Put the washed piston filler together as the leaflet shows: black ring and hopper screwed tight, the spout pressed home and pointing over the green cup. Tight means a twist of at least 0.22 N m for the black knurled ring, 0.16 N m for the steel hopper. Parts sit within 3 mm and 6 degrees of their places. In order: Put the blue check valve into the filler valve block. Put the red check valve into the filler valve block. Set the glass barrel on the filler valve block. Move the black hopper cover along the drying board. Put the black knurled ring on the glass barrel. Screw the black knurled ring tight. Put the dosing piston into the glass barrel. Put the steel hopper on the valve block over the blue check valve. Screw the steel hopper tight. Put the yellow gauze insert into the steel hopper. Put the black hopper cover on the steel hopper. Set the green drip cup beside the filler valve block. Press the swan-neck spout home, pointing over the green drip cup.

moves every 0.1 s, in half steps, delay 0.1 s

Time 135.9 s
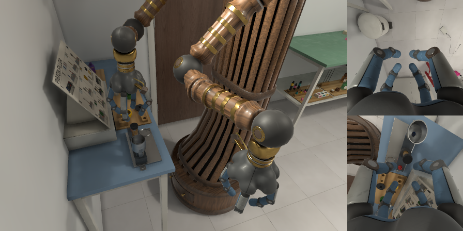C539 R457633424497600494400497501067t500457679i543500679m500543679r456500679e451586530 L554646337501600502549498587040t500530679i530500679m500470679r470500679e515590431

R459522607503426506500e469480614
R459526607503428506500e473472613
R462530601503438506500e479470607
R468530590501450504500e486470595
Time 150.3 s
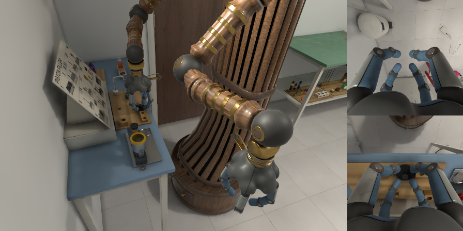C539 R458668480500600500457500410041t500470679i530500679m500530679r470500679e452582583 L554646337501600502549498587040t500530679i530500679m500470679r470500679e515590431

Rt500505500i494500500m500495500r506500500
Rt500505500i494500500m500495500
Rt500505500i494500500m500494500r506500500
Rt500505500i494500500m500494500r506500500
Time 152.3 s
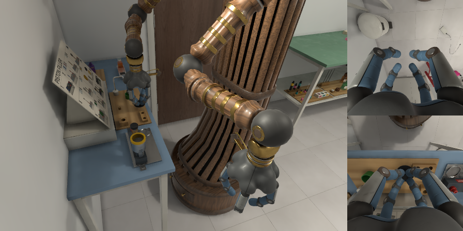C539 R458659477500600500457500410010t500485678i514500678m500515678r485500678e450581582 L554646337501600502549498587040t500530679i530500679m500470679r470500679e515590431

R503434414e473498409
R506440402e473498395
R504444398e475492391
R506448397e479486389
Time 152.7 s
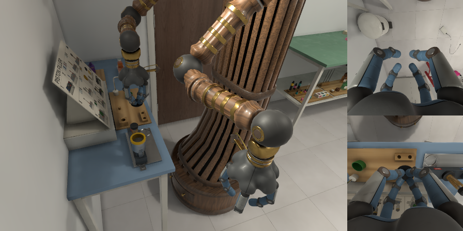C539 R458645457500600501457501410010t500485678i515500678m500515678r485500678e444580563 L554647337501600502549498587040t500530679i530500679m500470679r470500679e515590431

R507450395i473501482r526499482e483478388
R510450395e486474388
R513452396497502500500e492470391
R517454394e497466391
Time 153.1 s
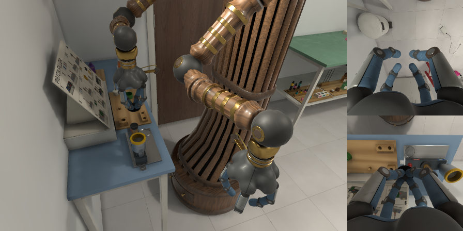C539 R460634434500600501457501410010t500485678i515500678m500515678r485500678e440576538 L554647337501600502549498587040t500530679i530500679m500470679r470500679e515590432

R521454396e503462391
R525458400e509462397
R525464406e516464404
R525480417e520470417
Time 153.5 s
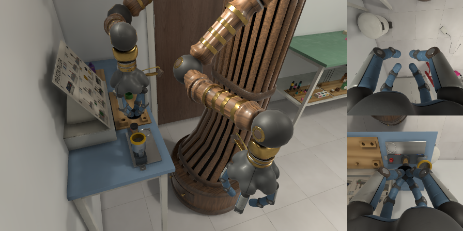C539 R465624410500600501456501410010t500485678i514500678m500515678r485500678e440568513 L554647337501600502549498587040t500530679i530500679m500470679r470500679e515591432

R522496431
R515516452
R508532470
R502532487
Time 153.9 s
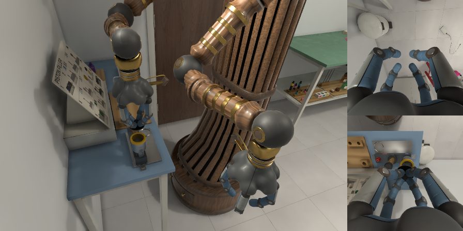C539 R469625396500600501456501410010t500485678i514500678m500515678r485500678e445563497 L554647337501600502549498587040t500530679i530500679m500470679r470500679e515591432

R500524497
R500512503m499474483r526498483
hold
hold
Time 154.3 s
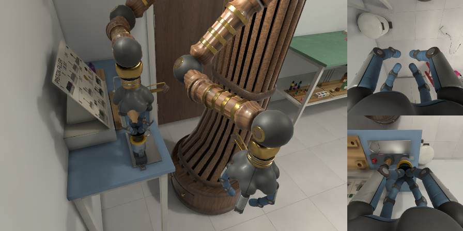C539 R469630394500600500456500410010t500485678i514500678m500515678r485500678e447565496 L554647337501600502549498587040t500530679i530500679m500470679r470500679e515591432

hold
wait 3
R500498506
hold
hold
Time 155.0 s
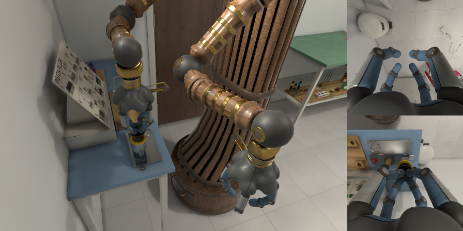C539 R469630394500600500456500410010t500485678i514500678m500515678r485500678e447565497 L554647337501600502549498587040t500530679i530500679m500470679r470500679e515591431

hold
R500512503
R500526503
R500530503
